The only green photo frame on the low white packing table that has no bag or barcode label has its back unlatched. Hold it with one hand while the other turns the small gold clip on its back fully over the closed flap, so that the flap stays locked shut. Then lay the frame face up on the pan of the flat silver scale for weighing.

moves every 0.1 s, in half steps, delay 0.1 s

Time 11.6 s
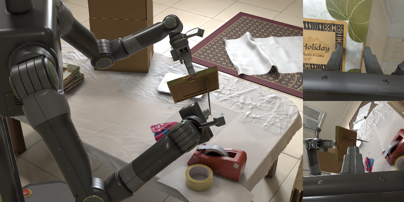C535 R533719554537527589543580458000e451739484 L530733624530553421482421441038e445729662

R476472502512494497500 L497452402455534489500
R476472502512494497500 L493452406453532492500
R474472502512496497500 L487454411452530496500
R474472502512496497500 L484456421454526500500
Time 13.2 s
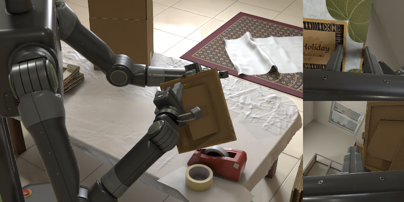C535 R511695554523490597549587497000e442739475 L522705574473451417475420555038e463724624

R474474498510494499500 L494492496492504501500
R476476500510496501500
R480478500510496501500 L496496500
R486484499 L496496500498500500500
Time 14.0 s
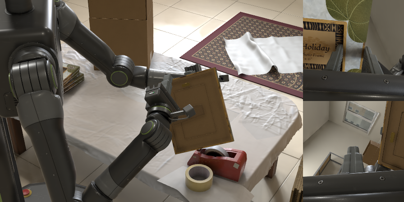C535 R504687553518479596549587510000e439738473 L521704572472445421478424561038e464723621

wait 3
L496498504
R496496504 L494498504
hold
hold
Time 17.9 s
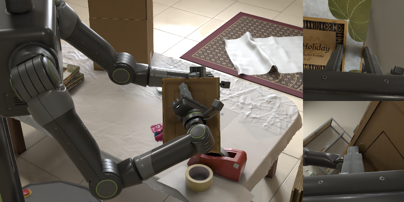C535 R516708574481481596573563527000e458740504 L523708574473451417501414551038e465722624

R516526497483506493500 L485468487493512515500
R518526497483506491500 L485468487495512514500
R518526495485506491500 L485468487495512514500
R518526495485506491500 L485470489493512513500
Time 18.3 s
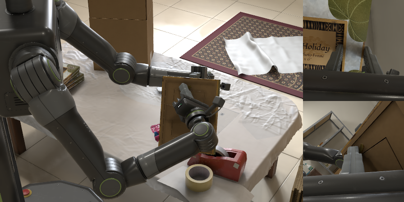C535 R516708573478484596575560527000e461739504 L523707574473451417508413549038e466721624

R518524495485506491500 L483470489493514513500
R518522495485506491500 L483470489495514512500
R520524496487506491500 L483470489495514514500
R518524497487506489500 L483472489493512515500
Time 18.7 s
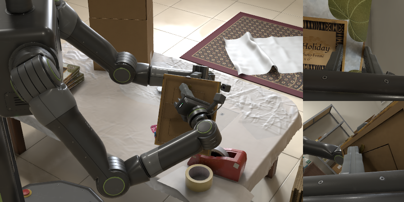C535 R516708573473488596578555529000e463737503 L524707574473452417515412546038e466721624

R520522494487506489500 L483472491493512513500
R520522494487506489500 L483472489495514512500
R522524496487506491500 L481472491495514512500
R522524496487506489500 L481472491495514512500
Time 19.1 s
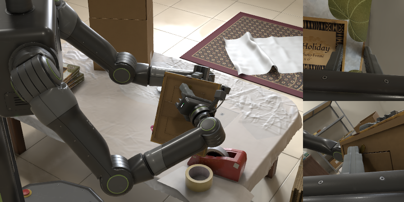C535 R516708573469491595581550531000e466736503 L524707573473452417523413543038e466721624

R524524496485506489500 L481472491493514513500
R526522494485506489500 L479472490493516513500
R528524494487506487500 L479474490495516512500
R528524494487506487500 L477474490495516512500
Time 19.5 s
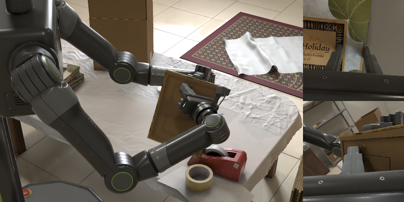C535 R517708572464496593583544534000e469734504 L524707573474452416529413541038e466721624

R530522494485506487500 L477472490493516513500
R532520494485508485500 L475472490493516511500
R532520494485508485500 L475474490493516511500
R534520493485506485500 L473474490493518511500
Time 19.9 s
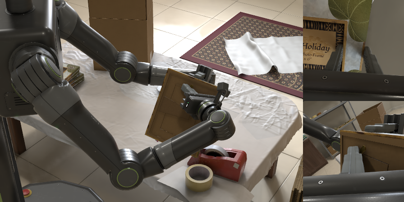C535 R517708572458501591585537538000e473731505 L525707573475453416535414538038e467720624

R535518491485506483500 L471474490495518508500
R538518493485506483500 L471476490495518508500
R536516493485508483500 L469476490493518509500
R518504499489510487500
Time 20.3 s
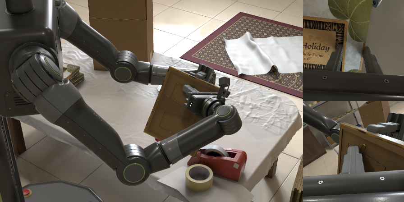C535 R519709571453510588585531542000e478727505 L525707574473453416540415535038e467720624

R498498498
R483490491
R473484484
R470478478
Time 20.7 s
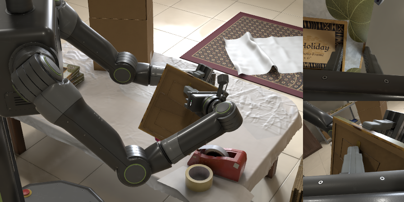C535 R518708569455516588588528539000e477727503 L523705573470451418544417534038e466721623

R476478476
R487486483
hold
hold
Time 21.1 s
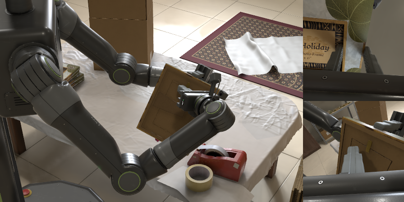C535 R514704564457517589589528537000e474729497 L522704572470450419544417535038e466721622

hold
R494494494 L499504510506498498500
R491488485 L504516524514494493500
R488484471 L511530545523488486500
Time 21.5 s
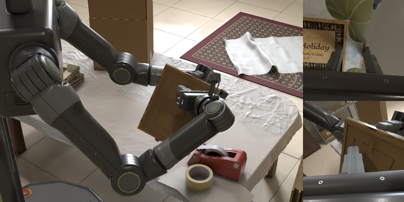C535 R513704563458517589589528537000e474729496 L523705573470453417542416533038e466721623

R485482457 L517540563533486479500
R482484445 L520552583540484475500
R479488437 L523560596546482472500
R477494432 L522560609550482474500
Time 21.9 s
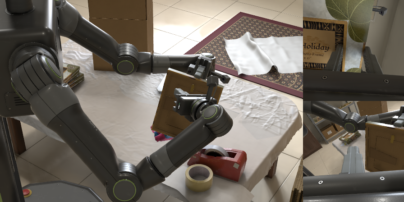C535 R510701552458517589589528537000e473727486 L527717589475483405524404511038e468719635

R477498432 L521556613550484474500
R475500432 L517554617548486476500
R475498434 L515552619547488480500
R473494442 L511548621547490482500
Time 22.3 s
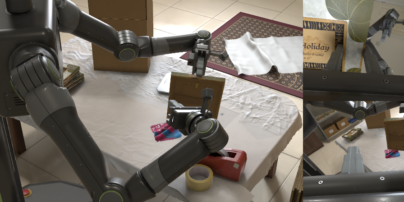C535 R506700539458517589589528537000e466724470 L532728611486519403507402479038e467714652

R476494452 L505542624547490484500
R481496465 L502538628547492484500
R488496479 L498534629545494487500
R493496490 L492530629545496491500
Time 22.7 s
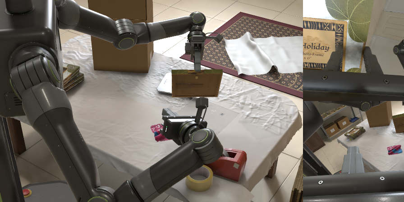C535 R501699527458517589589528537000e460719458 L534740643498558418497418442038e465709665

L488526631546498492500
L484522632546498492500
L478518630546500494500
L472514631546500498500
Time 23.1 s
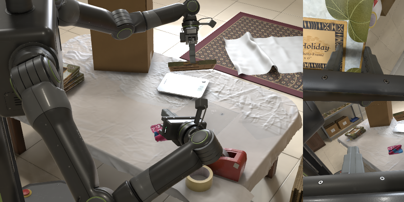C535 R501699526458517589589528537000e459718457 L531746673504582443494443418038e462704675

L470508631546502500500
L466504629546504502500
L461502625544506505500
L461498613540506505500
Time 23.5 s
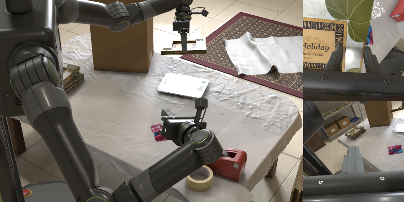C535 R501699527458517589589528537000e459718457 L524748702502597474492475404038e459699682

L465494595535506505500
L473496566526504504500
L483496539516502503500
L491498517508502501500
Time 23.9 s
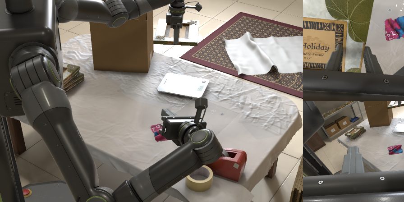C535 R501699527458517589589528537000e460718457 L518747721498600497489497401038e456697686

L496496504504500500500
hold
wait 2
L500496498502500500500
R498500496
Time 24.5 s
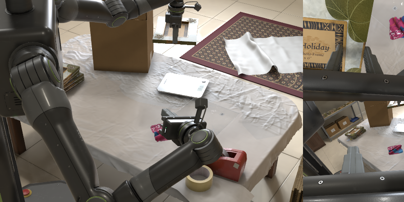C535 R501699527458517589589528537000e460718457 L517747723497600499489498401038e455697687

hold
R498500496
hold
hold
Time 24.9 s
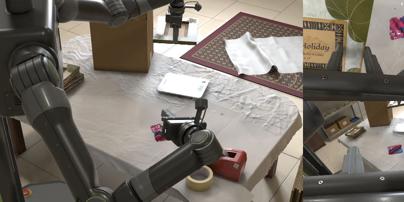C535 R501699526458517589589528537000e459718457 L517747723497600499489499401038e456696686

L496498498
R498504498 L496502498
R498514498e504516506 L498510498e504514498
R498524500e506528506 L498520498e504526498
R500530500e506536506 L498530498502500500500e504534498
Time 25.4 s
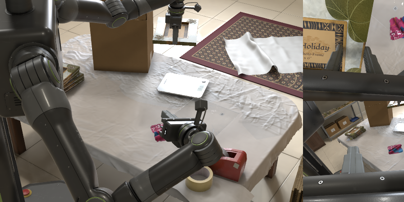C535 R500701526458517589589528537000e459719457 L517749723497600499489499401038e455698686

R498538498e504540506 L498536500e506536498
R498548498e500546506 L498544498e506540496
R498550498e501548508 L498546498e506540496
R498542498e502544506 L498540498e506538496
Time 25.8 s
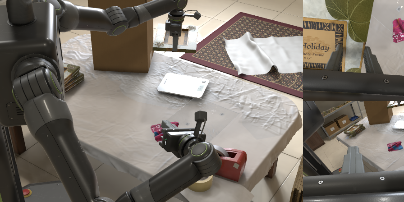C535 R501710526458517589589528537000e459728457 L517758723497600499489499401038e455707686

R498536500e504542506 L498534498e506536498
R498536500e504540506 L500534498e506536498
R498536498e504540504 L498534500e506536498
R498538498e504542504 L498534500e504536498
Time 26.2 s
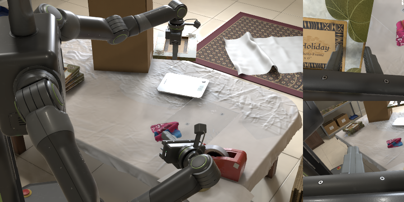C535 R501720526458517589589528537000e459737457 L517768723497600499489499401038e455716686

R498540498e502542506 L498536498e504538498
R498538498e502542506 L498536498e504536498
R498536500e504540504 L498534498e506536498
R498538500e504542506 L498534500e506536498
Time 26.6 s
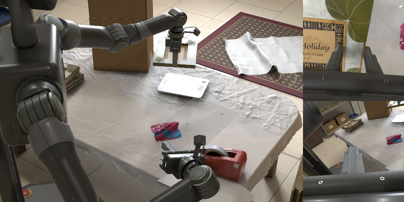C535 R501729526457517589589528537000e459746457 L517777723497600499489499401038e455725686

R498536498e504540504 L500534500e504536498
R498538498e504540504 L498534498e504538498
R498538498e504542504 L498536498e504538498
R498538498e504542504 L498536500e504538498
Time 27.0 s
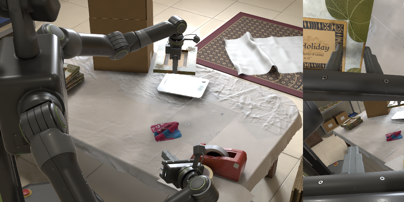C535 R501737526457517589589528537000e459755457 L517785723497600499489499401038e455733686

R500540500e504542504 L498536500e504538498
R500540500e504542506 L498536498e504538498
R498536498e502540504 L498536498e504538498
R498536498e502540504 L500534498e504536498
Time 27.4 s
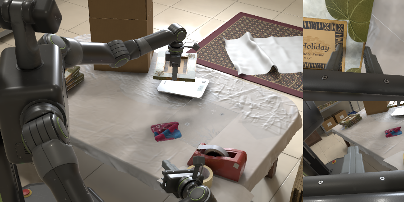C535 R501747526458517589589528537000e459764457 L517794723497600499489499401038e455742686

R498536498e504540504 L500532500e504536498
R498532500e504540502 L498530500e504536500
R498526500e506536500 L498524500e502536502
R498518498e506524502 L498514498e502524500
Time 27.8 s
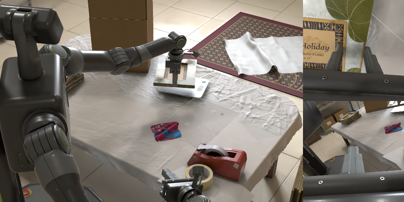C535 R501755526458517589589528537000e459773457 L517803723497600499489499401038e455751686

Re504510504 L498504498e504508498
L498498500
hold
hold
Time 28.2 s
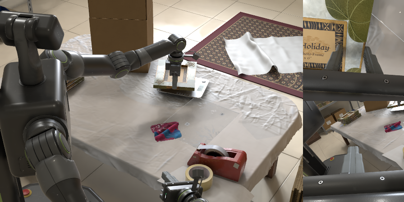C535 R501757526457517589589528537000e460775457 L517805723497600499489499401038e455754686

L498502498
L498506498
L500514498
L500520498502500498500
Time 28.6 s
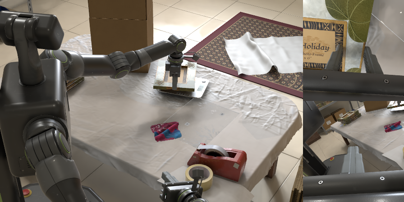C535 R501757526458517589589528537000e459775457 L517806723497600499489499401038e455755686

L500524498
L500528500
L500526500
L500520498
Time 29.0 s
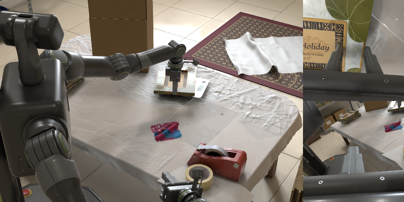C535 R501757526458517589589528537000e459775457 L518813722498600499489499401038e456756685

L500514498
L498508498
L498502500
hold
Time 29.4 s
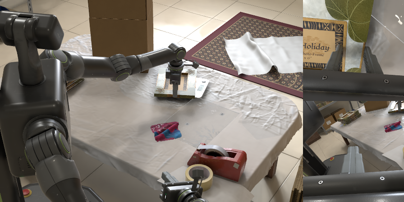C535 R500757526458517589589528537000e459775457 L518816722499600499489499401038e456756684

hold
hold
L498500498500500502520
hold
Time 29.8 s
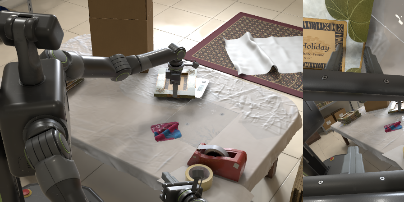C535 R501757526458517589589528537000e459776457 L518816722499600499488499401038e456756684

hold
hold
hold
L496498500
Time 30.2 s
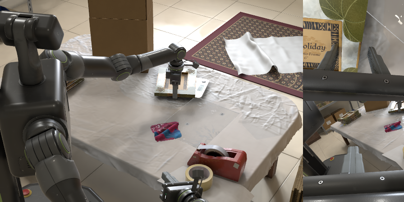C535 R501757526458517589589528537000e459776457 L518816722498600499488499401058e457756684

L496492498
L498486498
L500476498
L500466498500500498500
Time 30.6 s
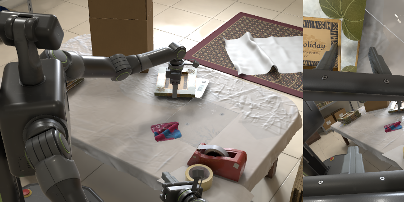C535 R501757526458517589589528537000e459776457 L518815722498600499488499401058e457756684

L502454494502502498500
L507444487504506498500
L513438481504510496500
L516436477506514494500
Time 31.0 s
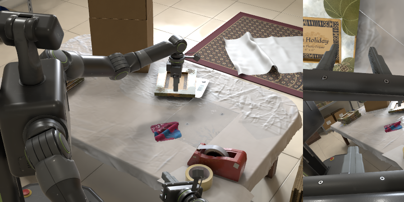C535 R501757526457517589589528537000e459776457 L519803720500600501485501401058e455756686

L518440475506514494500
L516448477506512494500
L511462481504508496500
L507476489502506498500
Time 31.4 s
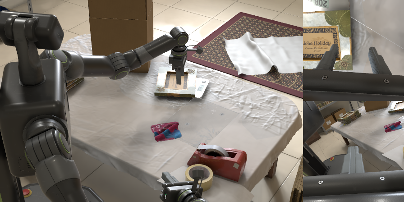C535 R501757526458517589589528537000e459776457 L523791715505600506476507403058e455755686

L504488494
L500494498
hold
L498498500
hold
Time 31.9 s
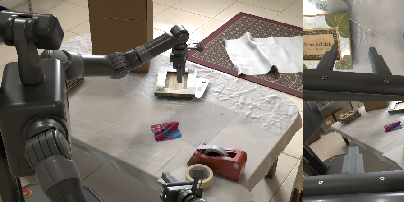C535 R501757526458517589589528537000e459776457 L524789714506600506474507404058e456755686

hold
L500500498
hold
hold
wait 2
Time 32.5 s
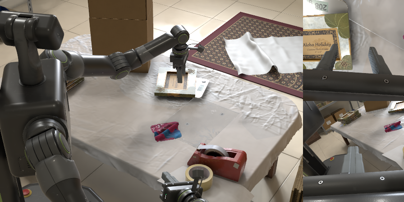C535 R501757526458517589589528537000e459776457 L524789714506600506474507404058e456755686

hold
hold
hold
hold
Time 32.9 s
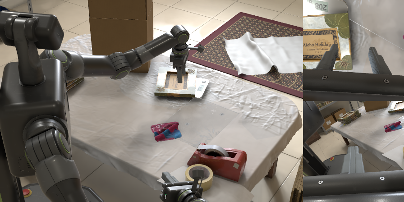C535 R501757526458517589589528537000e459776457 L524789714506600506474507404058e456755686

hold
hold
hold
hold
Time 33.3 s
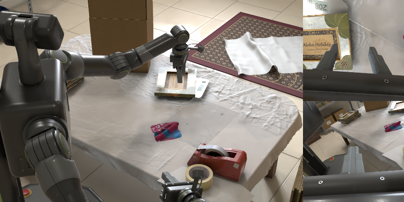C535 R501757526458517589589528537000e459776457 L524789714506600506474507404058e456755686

done
